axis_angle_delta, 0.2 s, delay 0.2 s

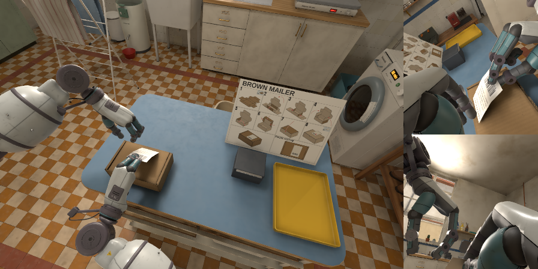R 706 178 143, 91 11 -40, 42 -29 86, 0, tips 22 50 152, 26 65 154, 9 56 78. L 784 255 152, 0 0 -100, -11 99 0, 30, tips 22 -33 153, 30 -83 154, 6 -83 155. Base. Camera 441 -116 730, 60 14 -79, 28 -96 5

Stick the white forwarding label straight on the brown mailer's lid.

right position: -0.8 0.0 -1.4; rotation: -0.24 0.09 -0.97 0.2; gripper: 0.0; thumb: 0.4 1.2 -0.4; index: 0.1 -1.1 -0.4; middle: 0.0 0.0 0.0
left position: 0.3 -4.2 -1.8; rotation: 0.39 -0.80 -0.46 0.1; gripper: 3.0; thumb: 0.0 0.1 0.0; index: 0.0 0.0 0.0; middle: 0.0 0.0 0.0
base: 0.0 0.0 0.0
